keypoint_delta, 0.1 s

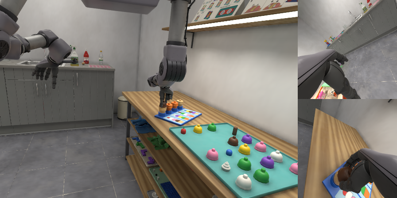R 118 340 1128, -1 100 0, 33 0 94, 41, tips 15 17 125, 23 73 125, 5 73 125, -12 41 60, -27 39 54. L -499 203 912, -23 97 5, 75 21 -63, 96, tips 15 12 123, 26 -105 124, 5 -106 125, -16 -106 122, -40 -102 103. Base. Camera 1211, 2 27 96, 100 -8 0

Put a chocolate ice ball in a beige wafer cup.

R500502500501500504498500496t501500500i500500501m500500501r500500500l500500500 B500500500
